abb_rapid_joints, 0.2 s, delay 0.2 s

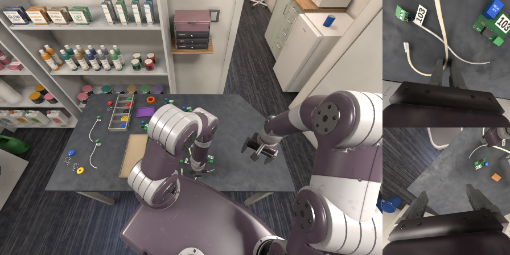R joints -22 34 4 116 0 26 22, 397 -53 287, 0 0 -100, 0 100 0, 94. L joints -8 38 84 65 -1 -7 -138, 277 159 20, 1 0 -100, 55 -84 1, 20. Torso joints 881. Base. Camera 3 37 945, 48 28 -83, 51 -86 0
T_ROB_R: MoveAbsJ [-22.1,33.9,4.2,116.4,-0.1,25.6,22.2], vmax, fine, tool0;
T_ROB_R: g_MoveTo 94.0;
T_ROB_L: MoveAbsJ [-7.8,37.7,84.1,65.1,-1.0,-7.3,-137.9], vmax, fine, tool0;
T_ROB_L: g_MoveTo 20.1;
Set_torso [881.4];
Set_base [0.0,0.0,0.0];

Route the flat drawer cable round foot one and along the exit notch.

T_ROB_R: MoveAbsJ [-22.0,33.8,4.2,116.4,-0.1,25.7,22.1], vmax, fine, tool0;
T_ROB_L: MoveAbsJ [-7.9,40.5,81.4,66.3,-0.9,-8.6,-138.1], vmax, fine, tool0;
Set_base [0.1,-0.1,0.0];
